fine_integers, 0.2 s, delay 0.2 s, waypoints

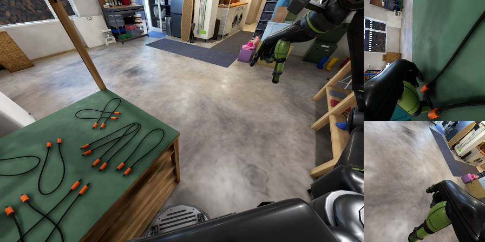R 425 -359 310, 0 0 -100, 100 0 0, 72, tips 15 -12 123, 15 106 124, 6 44 74, -10 40 67, -21 39 59. L 489 761 1, -3 54 -84, -100 5 6, 13, tips 17 -27 107, 17 -67 108, 6 -43 74, -10 -40 66, -21 -39 60. Base. Camera 98 -16 494, 66 -14 -74, -21 -98 0
42499,-35938,30951,-22207,-22201,19,7192,1510,-1229,12299,1532,10554,12376,598,4371,7430,-1004,4004,6656,-2106,3935,5949,48873,76080,79,-18489,19781,6055,1306,1738,-2707,10675,1725,-6681,10767,610,-4345,7443,-995,-4006,6619,-2144,-3945,5957,0,0,0

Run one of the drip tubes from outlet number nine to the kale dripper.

42509,-35929,30955,-22213,-22205,7,7164,1492,-1200,12307,1558,10563,12422,600,4370,7419,-1009,4019,6676,-2159,3926,5941,49069,76038,-321,-18488,19788,6077,438,1738,-3214,10625,1800,-5968,10774,704,-4349,7415,-1008,-4033,6629,-2102,-3966,5972,1,1,2
